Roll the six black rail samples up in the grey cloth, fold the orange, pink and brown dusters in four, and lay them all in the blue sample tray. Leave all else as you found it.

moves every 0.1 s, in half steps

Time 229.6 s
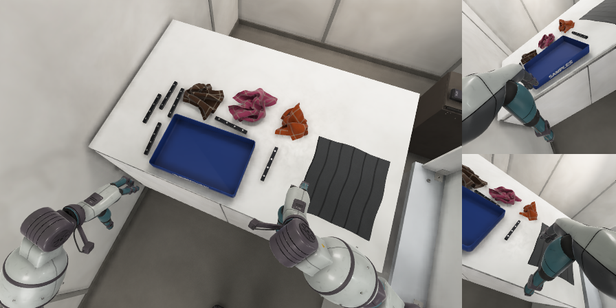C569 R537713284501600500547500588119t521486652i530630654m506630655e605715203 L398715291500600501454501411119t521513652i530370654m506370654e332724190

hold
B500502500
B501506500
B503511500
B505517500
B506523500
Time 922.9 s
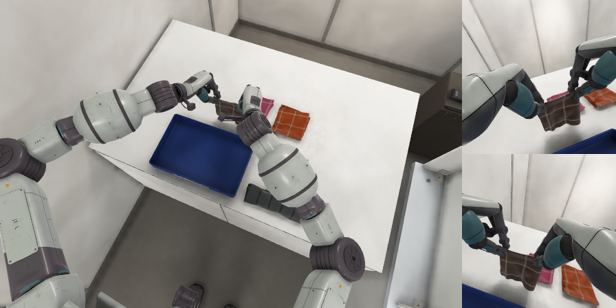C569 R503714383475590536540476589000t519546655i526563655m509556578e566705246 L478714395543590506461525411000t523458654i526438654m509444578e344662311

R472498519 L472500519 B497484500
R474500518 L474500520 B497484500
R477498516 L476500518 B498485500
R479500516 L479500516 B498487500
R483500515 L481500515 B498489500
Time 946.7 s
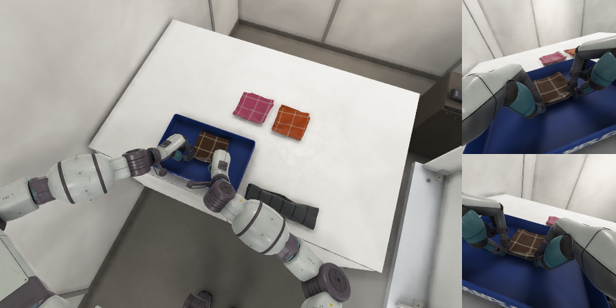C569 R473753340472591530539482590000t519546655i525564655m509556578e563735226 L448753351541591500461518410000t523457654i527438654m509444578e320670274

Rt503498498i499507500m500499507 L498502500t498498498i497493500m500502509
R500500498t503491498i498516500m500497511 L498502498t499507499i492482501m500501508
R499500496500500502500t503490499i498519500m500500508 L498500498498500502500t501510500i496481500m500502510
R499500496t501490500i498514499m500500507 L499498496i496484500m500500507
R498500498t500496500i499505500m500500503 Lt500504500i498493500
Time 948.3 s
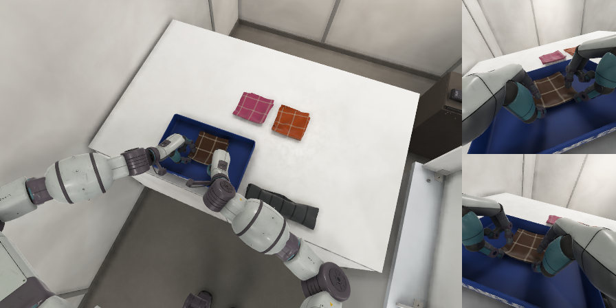C569 R472750338471592527540486591012t522536653i523580655m509555593e563734226 L447750350539592498461515409011t521464653i523420655m509446592e319669274

R502470502496500501500 L502472502e498486500
R500472502 L502470502498500502500
R502470502496500501500 L502472502496500501500
R500474502 L500474502496500501500
R502476502498500502500 L500476502
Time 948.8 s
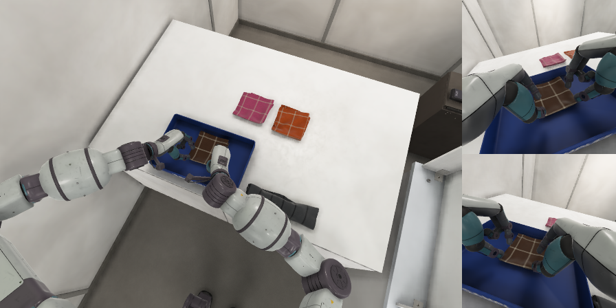C569 R472743339470592525540489591012t522536653i523580655m509555593e563731229 L447743350539592495461511409011t521464653i523420655m509446592e319666274

R500484502 L500484502498500502500
R502492502498500500500 L500490502
hold
R502500500
hold
R502498502t500498500i500502500 L502500502t500503500i500497500
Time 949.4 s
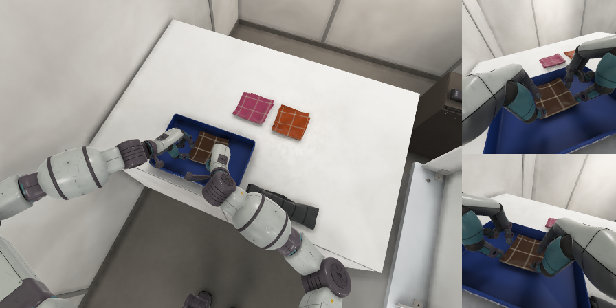C569 R473741339470592524540490591012t522536653i523580655m509555593e563730230 L447741350538592494460510409011t521464653i523420655m509446592e319666274

R506492513500500502500t500495500i499506500e505490507 L508492512t500507500i499494500
R513482527501500504500t500491500i499509500e506482511 L518484526502500502500t500510500i499491500
R524472547501500506500t500492500i499508500 L530472544501500506500
R532468559501500506500 L540466558501500508500
R541472565501500506500 L549468564501500508500e554498559
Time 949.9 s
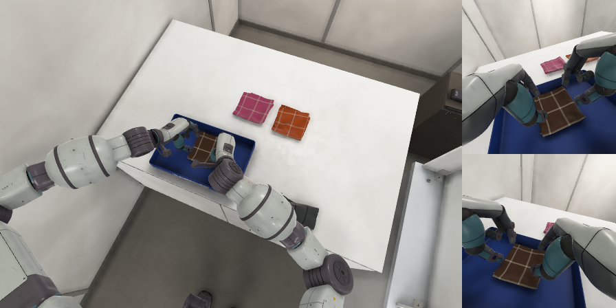C569 R478736349466591524540491591025t521526653i522590655m509555593e564726233 L453735360535594494460509409025t521474653i522410655m509446592e325666280

R547478564501500508500 L556476561501500508500e562498562
R554486559499500508500 L561486556499500508500e568500563
R561492556501500506500 L565492553499500506500e568502559
R564500552501502506500 L570498552501502506500e571498558
R564502552501502506500 L570500552501502506500
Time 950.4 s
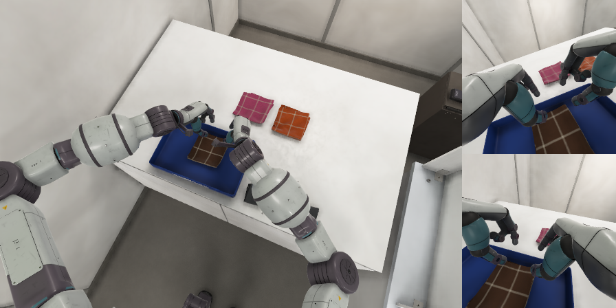C569 R490733362461589523540494591026t521526653i522590655m509555593e566721235 L468733372530595493459506409026t521474653i522410655m509446592e341666296

R564504552499502506500e511484504 L570504552501500506500
R564506552499502506500e509480506 L570506550499500506500
R564512550499502506500e505484505 L571512548499500506500
R562520548499502506500e501490504 L569516547501500504500
R563524546501502504500e501492504 L567524547501500504500
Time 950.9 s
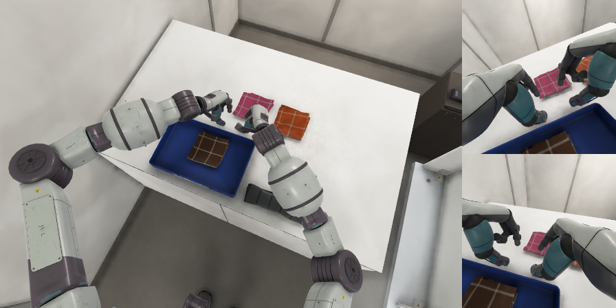C569 R508736376456587522542498591026t521526653i522590655m509555593e567716237 L487736386524597491458502409026t521474653i522410655m509446592e362667308

R561530546501502504500 L565530545501502504500
R561534546499502504500 L567534543501502504500
R559534543499502504500 L563534542499500504500
R548528535499502504500 L552528536499500504500
R534522525 L538522525
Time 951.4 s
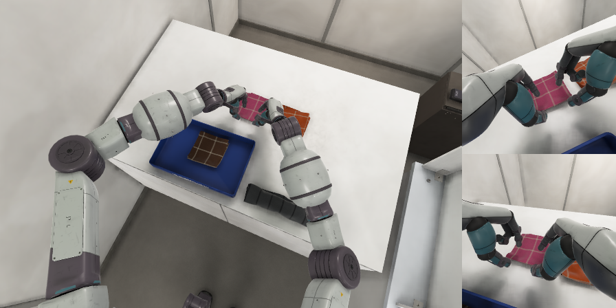C569 R522744387453586521543501590026t521526653i522590655m509555593e566714240 L503743396520597489456499410026t521474653i522410655m509446592e383671315

R516512511 L520510512
R506504503
L498498500502500500500
hold
hold
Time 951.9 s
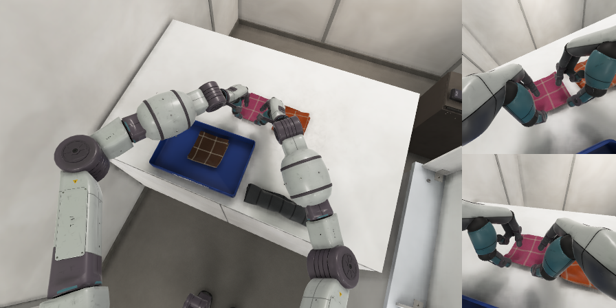C569 R523745387453586522543500590026t521526653i522590655m509555593e565714240 L504744397520597490456500410026t521474653i522410655m509446592e386672316

R500508500502502500500 L500508500
R500514500 L500514500502500498500e498500500
R500524498502500498500 L500524500
R500528500505500497500 L500528500505500497500
R498534500505500497500 L498534500504500499500
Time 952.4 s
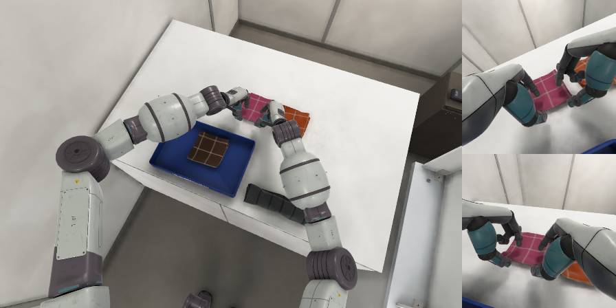C569 R523750387455586524543497590026t521526653i522590655m509555593e564717239 L504749397521597492456503410026t521474653i522410655m509446592e386673316

R498532500504500499500e499512492 L498532500504500499500
R500524500 L500524500
R502518498 L500516500502500498500
R500514500 L500514498
R500514500 L498514500
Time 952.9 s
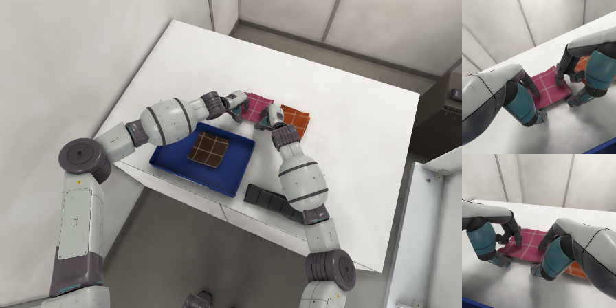C569 R523755387455586525543496590026t521526653i522590655m509555593e564719238 L504755397522597494456504410026t521474653i522410655m509446592e386676315

R498512500 L500512500
R500512500 L500514500
R500512502 L500516500i500499500
R500514502 L500518500
Rt499499500 Lt500500501
hold
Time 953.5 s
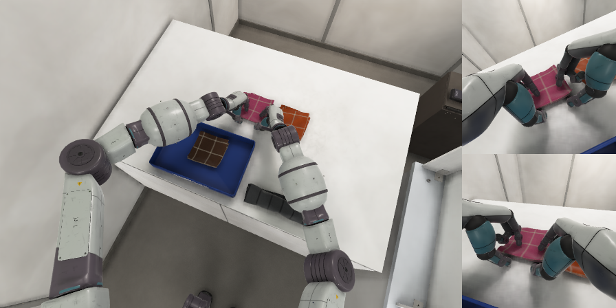C569 R523756387455585525543496590025t523527653i522590655m509555593e563720238 L504755397522597494456504410026t521473653i522409655m509446592e387677315

Rt498498501 Lt500501501i499500500
Rt498497501
Rt498500501i500498500 Lt500499500i500501500
Rt498504500i500495500 Lt500496500i500505500
Rt499504500
Rt499505500i501494500 Lt500496500
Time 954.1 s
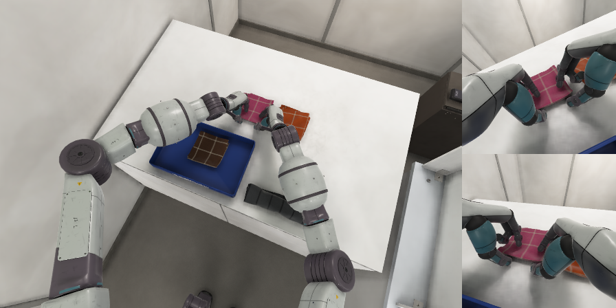C569 R523756387454585525543497590021t523529653i522586655m509555593e563720238 L504755396522597494456504410023t521472653i522413655m509446592e387677315

Rt499505500i501494500 Lt501495500i501505500
Rt499505500i501495500 Li501505500
Rt498506500i500495500 Lt500495500
Rt498506499i500495500 Lt500494500i500505500
Rt498507499i500495500 L501520504t500493500i500505500
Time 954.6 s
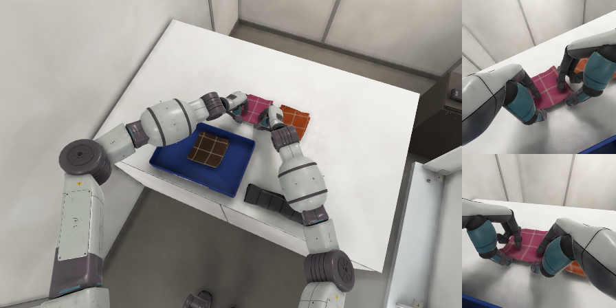C569 R523756387454585525543497590013t523533654i523578655m509555593e563720238 L504755396522597494456504410019t521472654i523418655m509446592e387677315

Rt498507499i501494500 Li500505500
Ri501494500 Lt501491499i501505500
Rt498505500i501494500 Li501505500
Rt498505500i501494500 Lt500490499i500505500
Rt497506500i500494500 Li501506500
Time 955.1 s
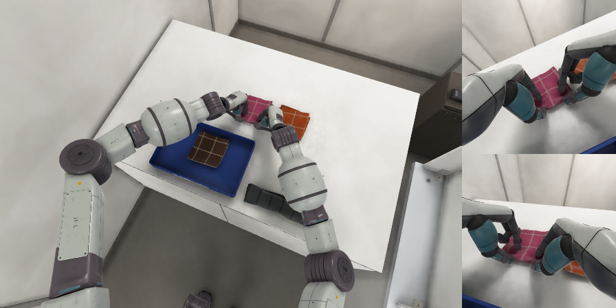C569 R523756387454585525543496590005t524537654i525570655m509555593e563720238 L504755397522597494456504410011t522466654i524425655m509446592e387677315

Rt497507499i500494500 Lt500493500i501506500
Rt497508499i500494499 Lt500493500i501506500
Rt497508499i501494499 Lt500492499i501507499
Rt497507499 Lt500490499i501507500
Rt497507499 Lt499490499i500506500
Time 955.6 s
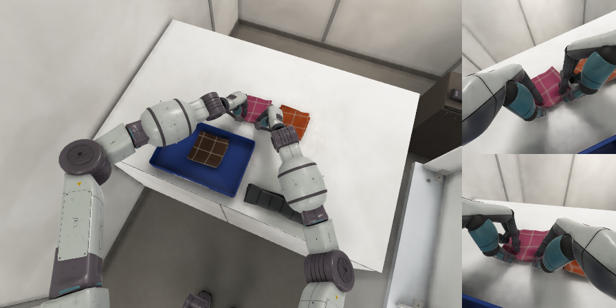C569 R523756387455585526543496590000t524542654i525564655m509555593e563720238 L504755396522597494457504410003t522462654i525432656m509446592e387677315

Rt497504499 Li500505499
Rt498514496i502487496m500500498 Lt499490499i501506499
Rt500525491i504477490m500499496 Lt500489499
Rt501533487i506470485 Lt499489498
Rm500500496 Lt499488498
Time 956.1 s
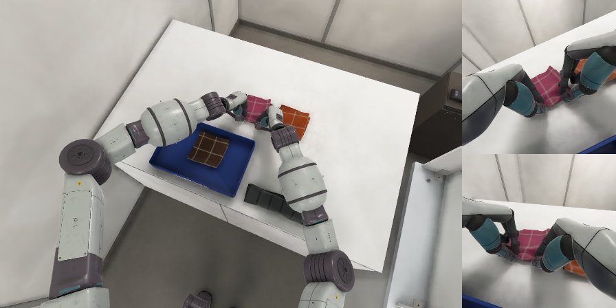C569 R523756387455585526543496590000t524544654i525564655m509554589e563720238 L504754396522597494456504410000t522457655i526437654m509446592e387677315

Rm500500496 Lt499487498
Rm500500496
Rm500500496 Lt500487496i500505499
Rm500500496 Lt501477492i502516494m500500497
Rm500500496 Lt503467486i505527488m500501496
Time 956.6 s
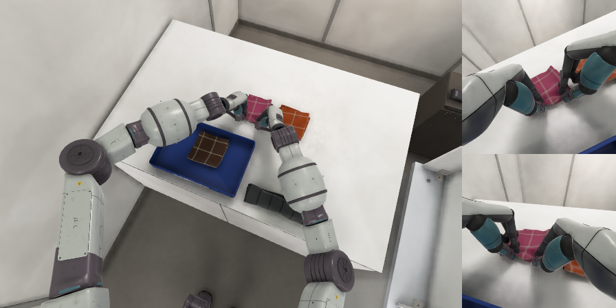C569 R523756387455585526543496590000t524544654i525564655m509554583e563720238 L504755396522597494457504410000t522455655i525437654m509446591e387677315

Rm500500496 Lt503463485i506529486
Rm500501497 Lm500500496
Lm500500496
Rm500501499 Lm500500496
Lm500500496
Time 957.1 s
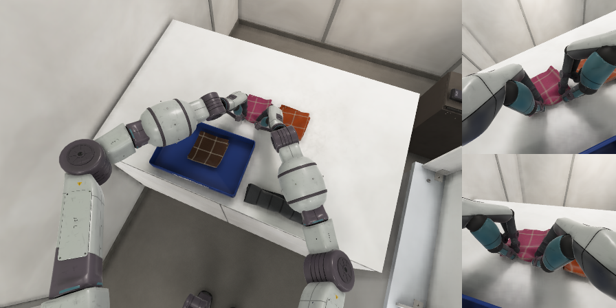C569 R523756387455585526543496590000t524544654i525564655m509555579e563720238 L504755396522597494456504410000t522454655i525436655m509447585e387677315

Lm500500496
Lm500500496
Lm500499497
Lm500499498
Lm500498498
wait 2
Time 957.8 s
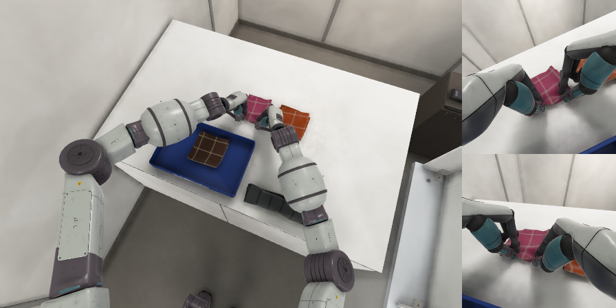C569 R523756387455585526543496590000t524544654i525564655m509555579e563720238 L504755396522597494456504410000t522454655i525436655m509444579e387677315

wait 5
R503510505t501529489i506471487 L499516504t503465486i506528487
R503506505500500498500t500528489i505472487 L499512504t502467487i505527488
R503500505t500527490i505473488 L499508504t502468488i505526489
R502494502t500527490i505475489 L499500504i505525489
R502488500 L500494502t502469489
R500484500t499520493i503481492 L500488502
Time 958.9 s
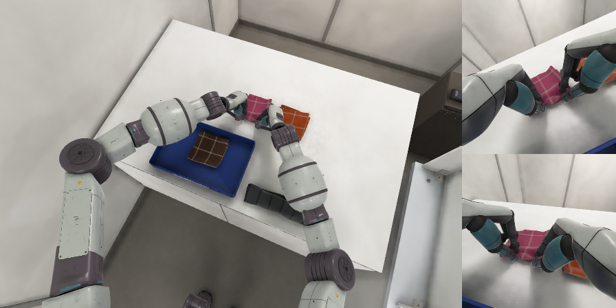C569 R523755388455586526543496590000t524543654i525563655m509555579e564720238 L504754397522597494456504410000t522454655i525436655m509444579e386677315

R500484500t499514496i502487496m500501499 L500484500502500498500t501475492i503518493e496488501
R500484500502500500500 L500484500t500482495i502512496m500500499
R502484500502500498500 L500484500
R502482502502500498500i500489496 L502482502502500498500
R501480504502500498500t505512497 L501480504504500499500
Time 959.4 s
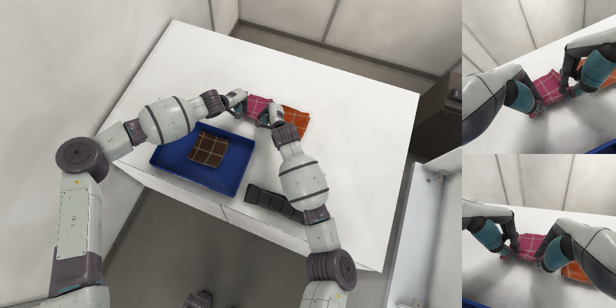C569 R523750388456586527543494590000t517545653i525563655m509556578e565718238 L504750397523597495457506410000t522453655i525435655m509444578e385675315

R503482505504500499500 L501480504504500499500m500500501
R503480505504500499500 L501478504504500499500
R504480503504500499500e508490499 L501482504504500499500
R502482502 L501486504
R502488502502500498500 L501488504502500498500
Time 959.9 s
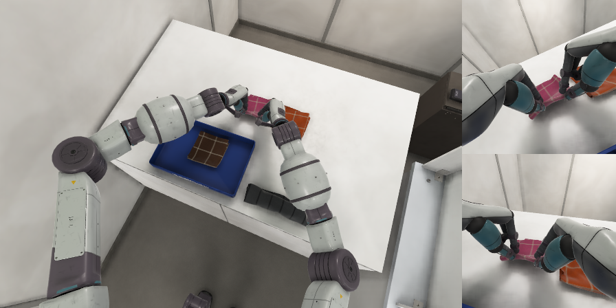C569 R524745389457585530543490590000t517544654i526562654m509556578e566717238 L505745398524597499457510410000t522453655i525435655m509444579e384673315

R500496502
hold
hold
hold
R502494500 L500494502
